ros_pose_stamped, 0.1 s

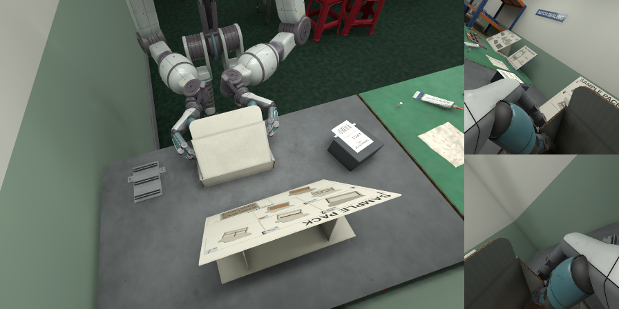R 503 -194 899, 93 23 -29, 28 -95 13, 2, tips 24 47 154, 31 71 156, 6 66 154. L 505 40 901, 91 -28 -29, -33 -93 -14, 2, tips 22 -46 153, 30 -70 156, 6 -66 154. Base. Camera 888 -137 1489, -50 8 -86, 28 96 -8
right_pose: {position: {x: 0.5031, y: -0.1936, z: 0.8987}, orientation: {x: -0.788, y: -0.153, z: -0.596, w: 0.032}}
right_gripper: {position: 0.0015}
right_thumb: {thumb_x: 0.0236, thumb_y: 0.0468, thumb_z: 0.1535}
right_index: {index_x: 0.0306, index_y: 0.0712, index_z: 0.1561}
right_middle: {middle_x: 0.0062, middle_y: 0.0663, middle_z: 0.1543}
left_pose: {position: {x: 0.5053, y: 0.0400, z: 0.9013}, orientation: {x: 0.785, y: -0.175, z: 0.592, w: 0.044}}
left_gripper: {position: 0.0016}
left_thumb: {thumb_x: 0.0220, thumb_y: -0.0458, thumb_z: 0.1531}
left_index: {index_x: 0.0301, index_y: -0.0695, index_z: 0.1559}
left_middle: {middle_x: 0.0058, middle_y: -0.0660, middle_z: 0.1542}
base: {forward: 0.0000, left: 0.0000, turn_left: 0.000}

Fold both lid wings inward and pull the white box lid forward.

right_pose: {position: {x: 0.5015, y: -0.1928, z: 0.8922}, orientation: {x: -0.778, y: -0.159, z: -0.607, w: 0.034}}
right_gripper: {position: 0.0000}
right_thumb: {thumb_x: 0.0234, thumb_y: 0.0510, thumb_z: 0.1524}
right_index: {index_x: 0.0299, index_y: 0.0619, index_z: 0.1533}
right_middle: {middle_x: 0.0061, middle_y: 0.0657, middle_z: 0.1538}
left_pose: {position: {x: 0.5040, y: 0.0398, z: 0.8959}, orientation: {x: 0.777, y: -0.182, z: 0.601, w: 0.045}}
left_gripper: {position: 0.0000}
left_thumb: {thumb_x: 0.0212, thumb_y: -0.0493, thumb_z: 0.1521}
left_index: {index_x: 0.0302, index_y: -0.0634, index_z: 0.1538}
left_middle: {middle_x: 0.0058, middle_y: -0.0654, middle_z: 0.1536}
